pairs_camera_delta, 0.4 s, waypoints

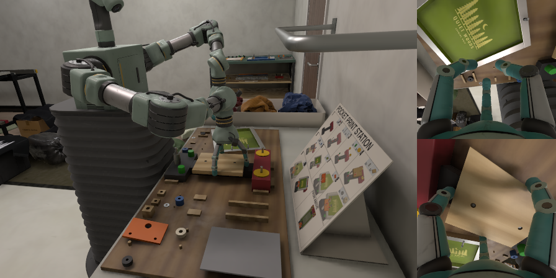R 71 87 979, 10 92 38, -97 1 23, 140, tips 0 -68 149, 76 33 145, -76 33 145. L 54 -97 1201, 5 92 39, 14 38 -92, 39, tips 0 27 147, 24 -14 146, -24 -14 146. Base. Camera 521, -6 -92 -39

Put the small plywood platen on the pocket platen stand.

R: position x=+0 y=+2 z=+1 rotation rx=+0.0 ry=+0.4 rz=-0.3 grip=+2 thumb thumb_x=+0 thumb_y=-4 thumb_z=+1 index index_x=+3 index_y=+2 index_z=+0 middle middle_x=-4 middle_y=+3 middle_z=+0 | L: position x=+0 y=+0 z=+0 grip=-1 thumb thumb_x=+0 thumb_y=+0 thumb_z=+0 index index_x=+0 index_y=+0 index_z=+0 middle middle_x=+0 middle_y=+0 middle_z=+0 | base forward=-1 left=+1 turn_left=+0.0
